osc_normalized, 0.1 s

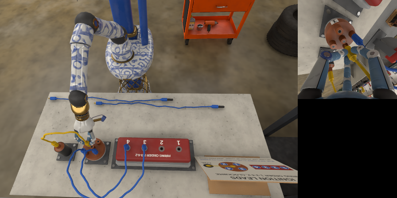R 693 -102 179, 44 -4 -90, 89 -6 44, 12, tips 0 -7 144, 17 9 146, -15 8 146. Base. Camera 960 234 1014, -52 -4 -85, -2 100 -3

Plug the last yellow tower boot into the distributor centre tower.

[0.001, -0.001, -0.004, 0.000, 0.000, 0.000, 1.00, 0.000, 0.000, 0.000, 0.000, 0.000, 0.000, 0.000, 0.000, 0.000, 0.000, 0.000, 0.000]
